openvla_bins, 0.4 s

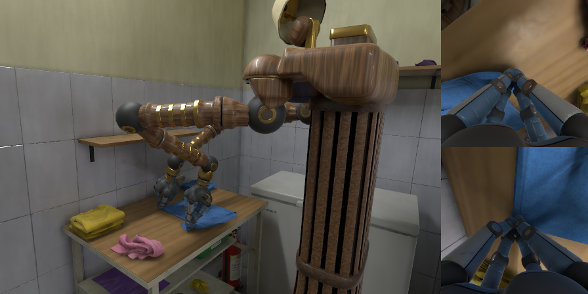R -318 310 1399, -33 84 42, 12 48 -87, 2, tips 0 -9 182, 12 -1 184, -1 12 185, -10 1 184. L -140 344 1183, -32 95 7, -34 -5 -94, 2, tips 0 8 183, 11 0 184, -1 -14 184, -9 -2 183. Base. Camera 592, 3 -98 -17

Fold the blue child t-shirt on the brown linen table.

129 123 125 129 128 127 0 128 127 129 128 128 128 128 128 128 128 128 128 135 119 128 126 138 122 0 128 128 128 127 127 128 128 128 128 128 128 128 128 128 128
